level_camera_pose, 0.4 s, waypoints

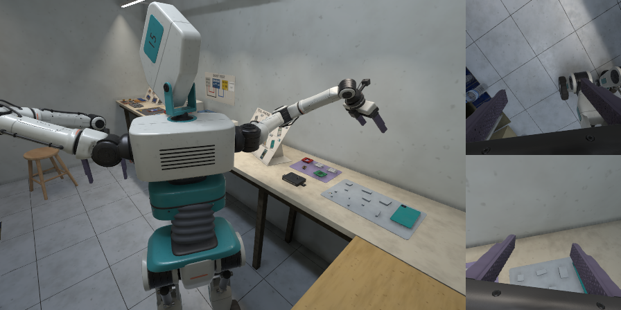R 637 289 968, 72 64 25, 33 0 -94, 96. L -546 532 869, 0 100 0, 96 0 29, 128. Base. Camera 1446, 1 42 91, 100 -2 0
R659572492572564525533500406096 L364633467500600500596500529128 B500500500

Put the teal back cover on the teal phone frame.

R675594467569561539549500413096
